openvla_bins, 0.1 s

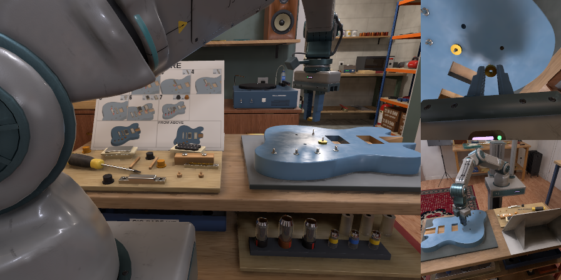R 281 -67 694, 3 95 32, -51 -26 82, 19. Camera 1134, -2 -95 -31

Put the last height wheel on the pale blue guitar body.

129 128 128 128 127 127 39
